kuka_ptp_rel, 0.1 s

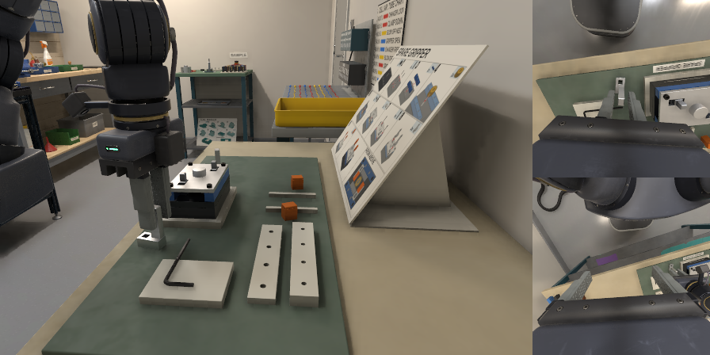R joints -48 -4 -9 113 -16 84 43, 274 -121 320, 0 0 -100, 0 100 0, 110. L joints -4 39 8 111 -39 41 43, 423 135 58, 0 0 -100, -1 100 0, 24. Torso joints 535. Base. Camera 693 -208 266, -29 89 -36, 95 31 -1

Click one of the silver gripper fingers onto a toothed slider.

L: PTP_REL {A1 -0.09, A2 -0.06, A3 0.00, A4 0.09, A5 0.02, A6 0.00, A7 0.09}
L: GRIP(0.0)
